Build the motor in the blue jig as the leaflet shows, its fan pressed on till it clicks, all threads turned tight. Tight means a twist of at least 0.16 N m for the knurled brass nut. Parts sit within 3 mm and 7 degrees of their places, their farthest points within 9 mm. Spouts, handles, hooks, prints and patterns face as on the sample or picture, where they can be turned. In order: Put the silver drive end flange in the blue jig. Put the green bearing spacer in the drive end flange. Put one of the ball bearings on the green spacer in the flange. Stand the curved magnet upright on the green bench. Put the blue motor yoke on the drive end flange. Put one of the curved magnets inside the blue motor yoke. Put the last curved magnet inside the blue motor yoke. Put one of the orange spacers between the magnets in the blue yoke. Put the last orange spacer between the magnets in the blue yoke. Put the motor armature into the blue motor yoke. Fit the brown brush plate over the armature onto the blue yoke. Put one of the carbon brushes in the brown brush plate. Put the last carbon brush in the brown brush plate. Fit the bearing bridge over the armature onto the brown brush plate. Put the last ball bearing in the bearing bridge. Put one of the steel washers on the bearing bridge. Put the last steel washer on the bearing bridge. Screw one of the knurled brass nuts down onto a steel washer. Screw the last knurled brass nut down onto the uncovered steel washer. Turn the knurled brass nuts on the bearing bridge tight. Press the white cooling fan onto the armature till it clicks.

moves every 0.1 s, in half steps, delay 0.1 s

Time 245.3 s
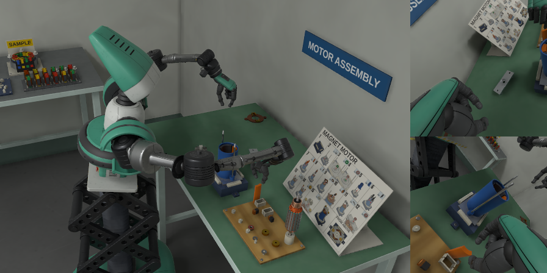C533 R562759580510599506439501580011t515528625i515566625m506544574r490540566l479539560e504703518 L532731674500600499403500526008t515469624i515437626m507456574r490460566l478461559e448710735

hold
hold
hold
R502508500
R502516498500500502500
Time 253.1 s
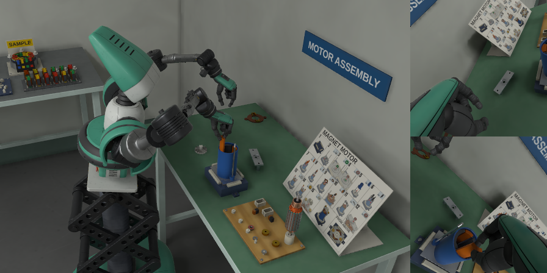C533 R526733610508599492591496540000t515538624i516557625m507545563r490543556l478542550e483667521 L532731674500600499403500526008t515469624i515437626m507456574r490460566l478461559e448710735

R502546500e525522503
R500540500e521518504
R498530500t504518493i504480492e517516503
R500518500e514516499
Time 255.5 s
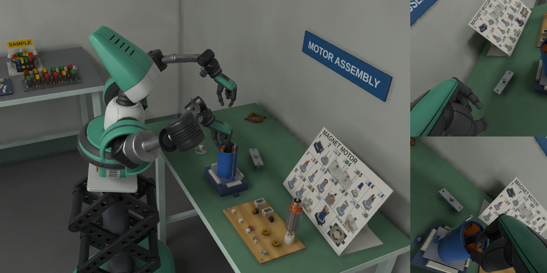C533 R526744610506599491596496528000t515537624i516556625m507545563r490543556l478542550e493674524 L532731674500600499403500526008t515469624i515437626m507456574r490460566l478461559e448710735

hold
R498498498500496500500
R496498499500492500500
hold
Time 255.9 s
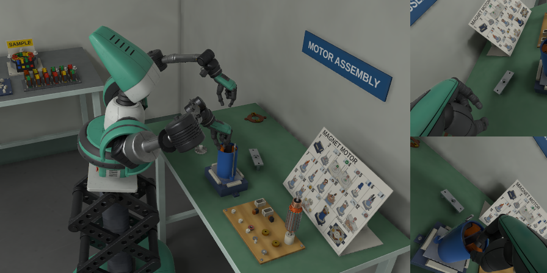C533 R526744610507599491595496531000t515538624i516556625m507545563r490543556l478542550e492674523 L532731674500600499403500526008t515469624i515437626m507456574r490460566l478461559e448710735

R498498498
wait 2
Rt504510497i501491497
Rt500499500i500499500
Ri500501500
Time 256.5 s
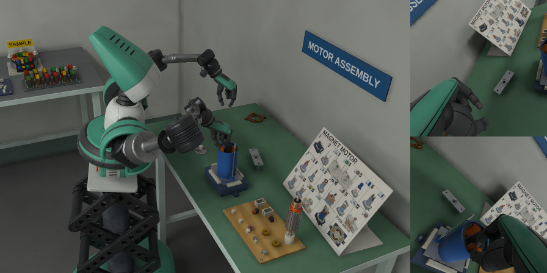C533 R526744610507599491594496532000t515538625i516557626m507545563r490543556l478542550e492675522 L532731674500600499403500526008t515469624i515437626m507456574r490460566l478461559e448710735

Rt500498500i500501500
Rt500498500i500501500
Rt501498500i500502500
Rt500495500i499505499m500498503r500500503l500499503
Rm500499504r500499504
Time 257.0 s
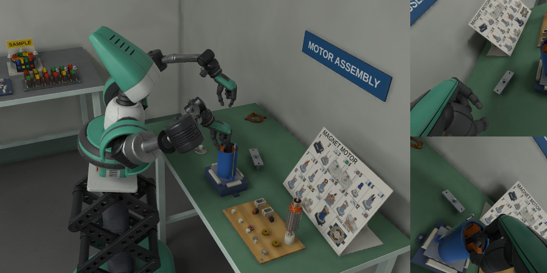C533 R526743610507599491595496532003t515535625i516560626m507545563r490543556l478542550e492674522 L532731674500600499403500526008t515469624i515437626m507456574r490460566l478461559e448710735

Ri499502500m500499507r500498507l501498506
Rm499500506l500499503
Rm499501504r500501503l501498503
Rm500500502r500500502l501499503
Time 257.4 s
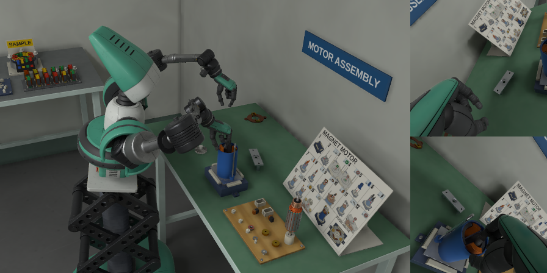C533 R526743610507599491595496532008t515531625i515564626m507543570r490541563l478540556e492674522 L532731674500600499403500526008t515469624i515437626m507456574r490460566l478461559e448710735

Rm500500502r500500502
Rm500500502
Rm500500502r500499501l500500501
R500494500
R500484500e499504494
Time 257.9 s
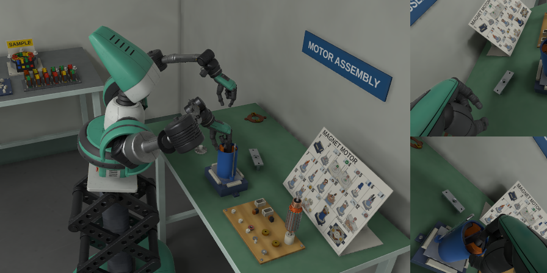C533 R526743610507599491595496532008t515530625i515563626m506544573r490541565l479539559e492674522 L532731674500600499403500526008t515469624i515437626m507456574r490460566l478461559e448710735

R494478499500494502500
R485480495497486505500
R482492493495484505500
R489506496497490505500
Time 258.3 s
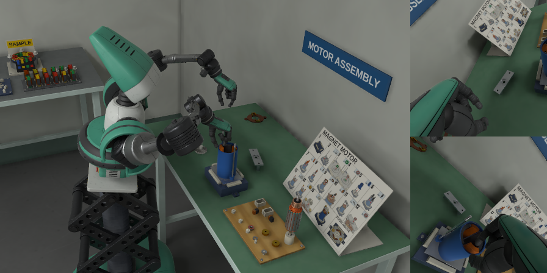C533 R524740610506599491593498537008t515530625i515563626m506543574r490540566l479539559e491675520 L532731674500600499403500526008t515469624i515437626m507456574r490460566l478461559e448710735

R496516499
R498520500500498500500
R498522500
R498522498
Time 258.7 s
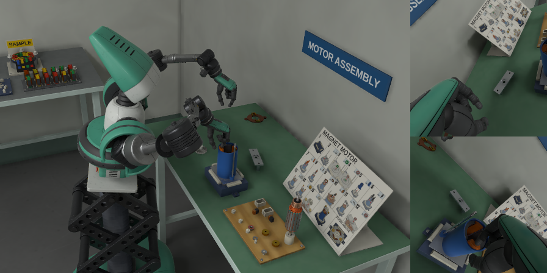C533 R523742609505599490591500541008t515530625i515564626m506543574r490540566l479539559e491676519 L532731674500600499403500526008t515469624i515437626m507456574r490460566l478461559e448710735

R500520498
R500516500
R500514500
R500514498
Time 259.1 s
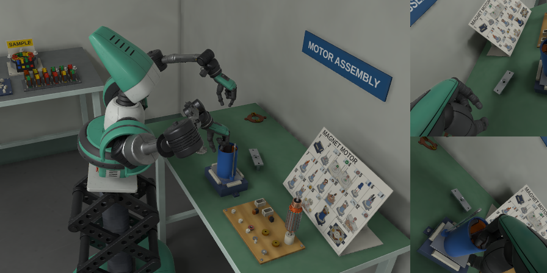C533 R523745609506599490591499542007t515530625i515562625m506543574r490540566l479539559e492677519 L532731674500600499403500526008t515469624i515437626m507456574r490460566l478461559e448710735

hold
R498514498499500504500i500503501
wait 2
R498504498t500498500i499506501
R498494498i499507501
